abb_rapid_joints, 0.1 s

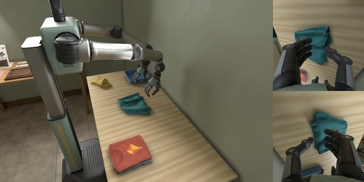R joints 82 -3 -122 34 -76 30 -51, 594 -99 158, -25 0 -97, -97 0 25, 31, tips 0 -25 144, 23 24 146, 0 24 146, -23 24 146. L joints 84 1 -120 46 -76 29 -45, 565 93 165, -30 0 -95, 95 0 -30, 36, tips 0 27 145, 23 -26 146, 0 -26 147, -23 -26 146. Torso joints 915. Base. Camera 131 -1022 897, 28 77 -57, 94 -34 0
T_ROB_R: MoveAbsJ [81.7,-2.7,-122.2,34.4,-75.6,30.1,-50.7], vmax, fine, tool0;
T_ROB_R: g_MoveTo 30.8;
T_ROB_R: Set_thumb [0.0,-24.7,144.3];
T_ROB_R: Set_index [23.0,24.1,146.3];
T_ROB_R: Set_middle [0.0,23.8,146.2];
T_ROB_R: Set_ring [-23.0,23.7,146.4];
T_ROB_L: MoveAbsJ [83.9,1.3,-120.4,45.9,-75.5,28.7,-44.9], vmax, fine, tool0;
T_ROB_L: g_MoveTo 35.6;
T_ROB_L: Set_thumb [0.0,27.4,144.6];
T_ROB_L: Set_index [23.0,-26.1,146.4];
T_ROB_L: Set_middle [0.0,-25.9,146.5];
T_ROB_L: Set_ring [-23.0,-26.0,146.4];
Set_torso [914.9];
Set_base [0.0,0.0,0.0];

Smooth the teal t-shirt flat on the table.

T_ROB_R: MoveAbsJ [81.8,-2.1,-121.6,35.5,-75.6,29.3,-50.3], vmax, fine, tool0;
T_ROB_R: g_MoveTo 31.7;
T_ROB_R: Set_thumb [0.0,-25.8,144.5];
T_ROB_R: Set_index [23.0,23.6,146.0];
T_ROB_R: Set_middle [0.0,22.9,145.8];
T_ROB_R: Set_ring [-23.0,23.6,146.0];
T_ROB_L: MoveAbsJ [83.9,1.3,-120.4,46.0,-75.5,28.7,-44.8], vmax, fine, tool0;
T_ROB_L: g_MoveTo 35.5;
T_ROB_L: Set_thumb [0.0,27.7,144.5];
T_ROB_L: Set_index [23.0,-26.7,146.1];
T_ROB_L: Set_middle [0.0,-26.3,146.6];
T_ROB_L: Set_ring [-23.0,-26.4,146.5];
